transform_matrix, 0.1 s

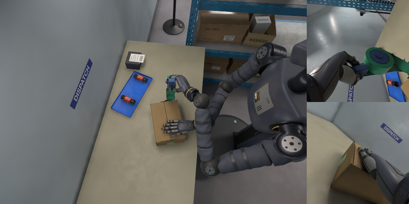R 503 98 53, 42 5 -91, 90 12 42, 29, tips 55 105 74, 27 144 96, 4 154 101, -18 146 96, -40 124 84. L 557 -89 333, 77 -17 -61, -3 95 -30, 16, tips 15 -31 124, 21 -61 125, 5 -62 125, -13 -57 121, -29 -58 109. Base. Camera 554 393 1164, 10 -41 -91, -99 -9 -7
right matrix: -0.128 0.900 0.417 0.503 0.992 0.116 0.054 0.098 0.000 0.421 -0.907 0.053; gripper: 0.029; thumb: 0.055 0.105 0.074; index: 0.027 0.144 0.096; middle: 0.004 0.154 0.101; ring: -0.018 0.146 0.096; little: -0.040 0.124 0.084
left matrix: -0.635 -0.033 0.772 0.557 -0.250 0.954 -0.165 -0.089 -0.731 -0.298 -0.614 0.333; gripper: 0.016; thumb: 0.015 -0.031 0.124; index: 0.021 -0.061 0.125; middle: 0.005 -0.062 0.125; ring: -0.013 -0.057 0.121; little: -0.029 -0.058 0.109
base: 0.000 0.000 0.000

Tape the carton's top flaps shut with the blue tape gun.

right matrix: -0.134 0.906 0.402 0.503 0.991 0.123 0.053 0.097 -0.001 0.405 -0.914 0.043; gripper: 0.031; thumb: 0.058 0.102 0.076; index: 0.027 0.142 0.098; middle: 0.005 0.154 0.102; ring: -0.018 0.144 0.099; little: -0.040 0.120 0.088
left matrix: -0.635 -0.033 0.772 0.557 -0.254 0.952 -0.169 -0.089 -0.729 -0.303 -0.613 0.334; gripper: 0.001; thumb: 0.019 -0.064 0.110; index: 0.020 -0.041 0.116; middle: 0.005 -0.050 0.120; ring: -0.013 -0.055 0.121; little: -0.028 -0.057 0.109
